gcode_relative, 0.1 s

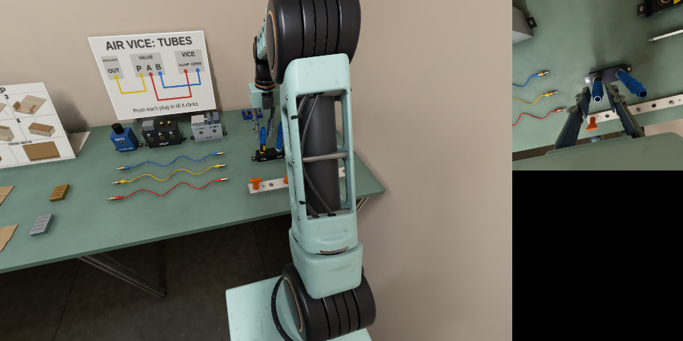R 579 -45 136, 0 0 -100, -1 -100 0, 34. Base. Camera -4 117 597, 65 -15 -75, -23 -97 0

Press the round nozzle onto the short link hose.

G91 G1 X0.1 Y0.1 Z7.1
